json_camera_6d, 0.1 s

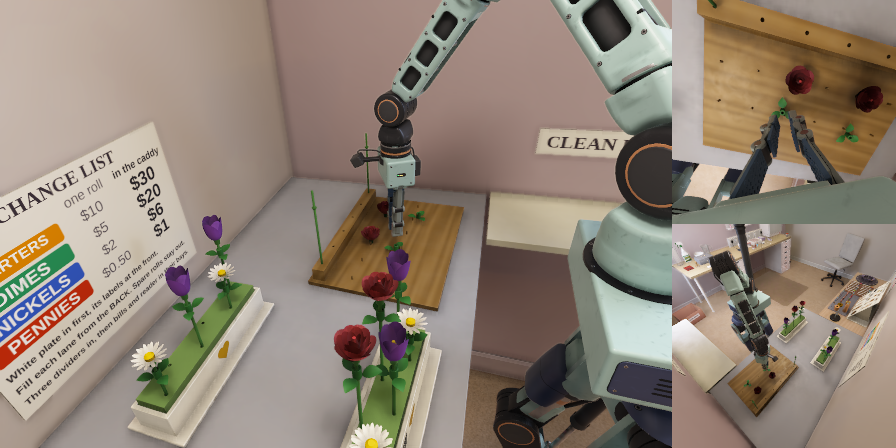R 140 2 955, 8 83 55, -12 -53 84, 19. Base. Camera 615, -8 -84 -54
{"arm": {"position": [0.140, 0.002, 0.955], "rotation": [-0.989, 0.132, -0.061, -0.123, -0.535, 0.836], "gripper": 0.019}, "base": [0.000, 0.000, 0.000]}

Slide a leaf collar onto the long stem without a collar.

{"arm": {"position": [0.141, 0.009, 0.961], "rotation": [-0.989, 0.135, -0.061, -0.124, -0.536, 0.835], "gripper": 0.019}, "base": [0.000, 0.000, 0.000]}
